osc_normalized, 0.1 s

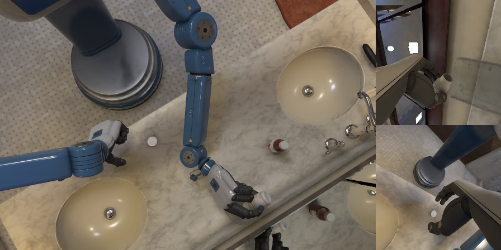R 641 -102 206, 41 11 -90, -90 20 -39, 77, tips 21 17 177, 34 115 178, 9 116 178, -14 57 94, -30 55 85. L 1055 216 201, 71 67 -22, -59 40 -70, 42, tips 22 -33 176, 33 -96 178, 9 -97 177, -14 -61 79, -31 -59 72. Camera 780 104 1247, -8 5 -100, 52 85 0

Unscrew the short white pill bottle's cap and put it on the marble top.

[0.000, 0.000, 0.000, 0.000, 0.000, 0.000, -0.13, 0.000, 0.000, 0.000, 0.000, 0.000, 0.000, 0.000, 0.000, 0.000, 0.000, 0.000, 0.000, 0.000, 0.000, 0.000, -0.001, -0.009, 0.005, 0.057, 0.001, 0.000, 0.60, 0.000, 0.000, 0.000, 0.000, 0.000, 0.000, 0.000, 0.000, 0.000, 0.000, 0.000, 0.000, 0.000, 0.000, 0.000]
